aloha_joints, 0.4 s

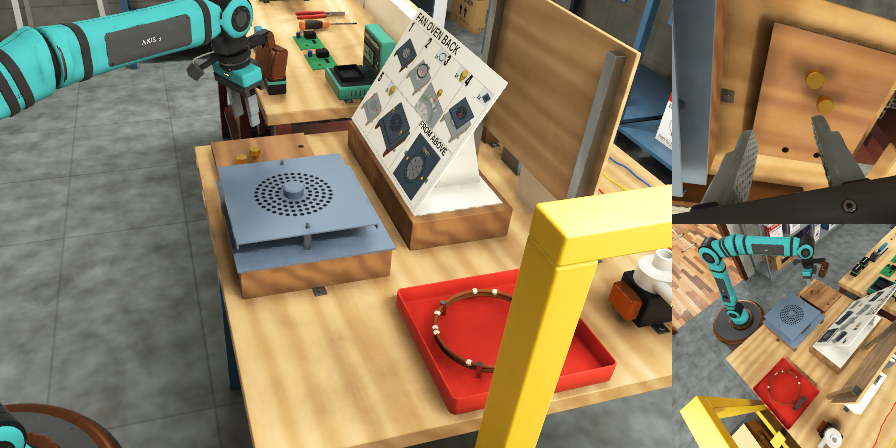R joints -7 7 86 -1 79 8, 756 86 1021, 15 -1 -99, 1 100 0, 47. Camera 26 -944 1649, 57 58 -59, 73 -68 3
[-0.131, 0.117, 1.499, -0.026, 1.374, 0.146, 0.43]

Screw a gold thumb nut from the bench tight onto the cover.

[-0.182, 0.208, 1.518, 0.003, 1.409, 0.003, 0.40]
